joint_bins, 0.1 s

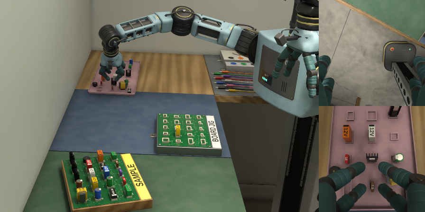R joints 111 46 -126 57 -92 97 33, 525 -514 67, -23 -44 -87, -89 46 0, 17, tips 19 -17 131, 19 17 131, -19 17 131, -19 -17 131. L joints 169 47 -146 72 -51 115 -81, 403 402 355, 0 0 -100, 0 -100 0, 112, tips 19 66 131, 19 -66 131, -19 -66 131, -19 66 131. Torso joints 631. Base. Camera 1200 1217 755, -42 -81 -40, -90 44 5

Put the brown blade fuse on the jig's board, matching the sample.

126 128 128 128 129 128 132 36 128 128 127 128 128 127 128 126 127 128 129 128 128 128 128 128 128 128 128 255 128 128 128 128 128 128 128 128 128 128 128 128 128 128 128 128
